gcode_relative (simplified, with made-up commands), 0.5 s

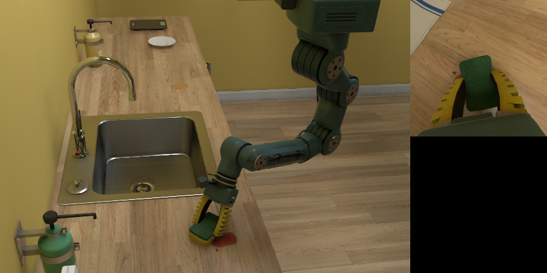R 299 135 930, 37 36 -85, 70 -71 0, 50. Base. Camera 458 1060 1822, -13 -84 -53, -99 14 2

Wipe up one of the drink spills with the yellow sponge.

G91 G1 X-50.7 Y49.8 Z-0.2 A0.0 B0.0 C0.0 S47.6
